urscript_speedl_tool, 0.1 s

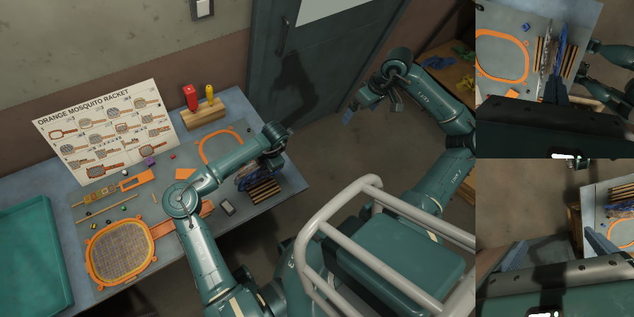R 418 664 511, 0 100 0, -87 0 -48, 110. L 119 800 381, -1 100 2, 48 2 -88, 2. Base. Camera 989, 3 89 46, 100 -3 0

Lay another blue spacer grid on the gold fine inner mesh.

speedl(in_tool([0.000, 0.000, 0.000, 0.00, 0.00, 0.00]), a=5) # right
rq_move(0) # right
speedl(in_tool([-0.009, -0.001, -0.130, 0.00, 0.00, 0.00]), a=5) # left
rq_move(255) # left
set_base([0.000, 0.000, 0.00])
